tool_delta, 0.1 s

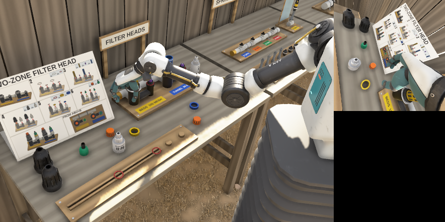R -108 819 1028, 0 100 0, -100 0 3, 47, tips 15 16 124, 24 78 125, 7 78 125, -10 41 66, -21 39 59. Base. Camera 987, 4 65 76, 100 -6 0

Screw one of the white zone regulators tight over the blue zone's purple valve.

R547504523500500508500t500500500i500500500m500500500r500500500l500500500 B500500500
